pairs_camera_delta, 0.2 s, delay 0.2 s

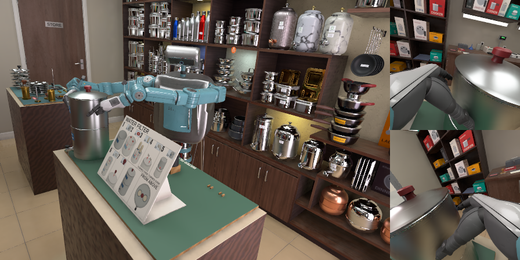R -604 -123 1320, 72 63 -28, -53 24 -81, 73, tips 13 -14 122, 15 105 124, 6 44 74. L -471 -86 1244, -70 41 59, 53 -25 81, 74, tips 14 14 122, 15 -106 124, 6 -44 75. Base. Camera 632, 7 -94 -34

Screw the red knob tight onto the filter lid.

R: position x=+8 y=+0 z=-5 rotation rx=+0.0 ry=+0.0 rz=-0.1 grip=-11 thumb thumb_x=+4 thumb_y=+3 thumb_z=+1 index index_x=+0 index_y=+0 index_z=+0 middle middle_x=-1 middle_y=+0 middle_z=+0 | L: position x=-6 y=-5 z=+4 rotation rx=+0.0 ry=+0.0 rz=+0.1 grip=-12 thumb thumb_x=+2 thumb_y=-3 thumb_z=+1 index index_x=+0 index_y=+0 index_z=+0 middle middle_x=+0 middle_y=+0 middle_z=+0 | base forward=+0 left=+0 turn_left=+0.0
